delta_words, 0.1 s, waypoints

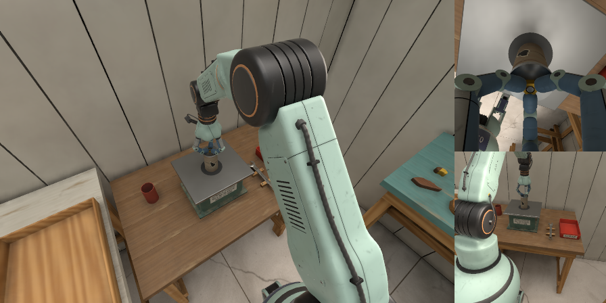R -65 562 534, 0 100 -1, 88 0 47, 12, tips 0 -14 132, 12 7 132, -12 7 132. Base. Camera 820, 0 73 69, 100 0 0

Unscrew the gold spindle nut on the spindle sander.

R right 0 ccw 25 close 12t500508494i488493490m513493489 B500500500
